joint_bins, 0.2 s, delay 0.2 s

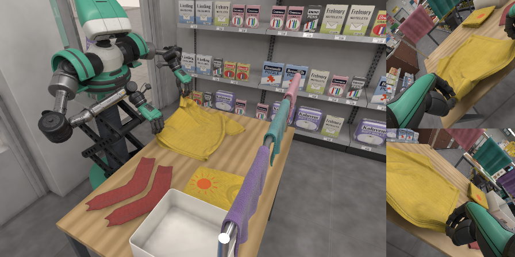R joints 59 54 -58 137 33 -91 69, 443 -128 73, 1 0 -100, 100 0 1, 0, tips 17 43 121, 21 58 124, 4 58 124, -12 56 122, -28 58 109. L joints 63 66 -48 140 55 -85 55, 423 164 127, -5 1 -100, -98 17 5, 0, tips 15 -43 122, 21 -57 125, 4 -56 124, -13 -52 121, -27 -54 109. Torso joints 172. Base. Camera 1022 -848 666, -39 74 -55, 89 46 -2

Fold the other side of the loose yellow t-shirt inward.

128 128 128 129 128 128 128 0 128 128 128 128 128 128 128 128 128 128 128 128 128 128 128 128 129 128 129 128 128 129 1 128 128 128 128 128 128 128 128 128 128 128 128 128 128 128 128 129 128 128
